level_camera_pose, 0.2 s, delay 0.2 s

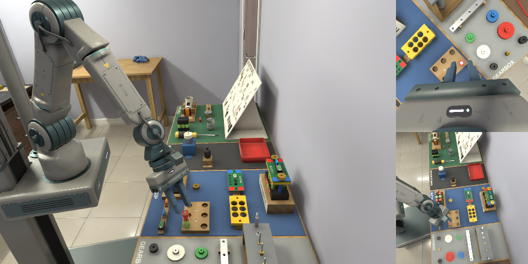R -79 533 557, 33 89 -30, -67 0 -74, 27. Base. Camera 623, -3 48 88, 100 6 0
R480633389533589470433500426027 B500500500

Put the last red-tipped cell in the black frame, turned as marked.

R480634389533589470433500426027
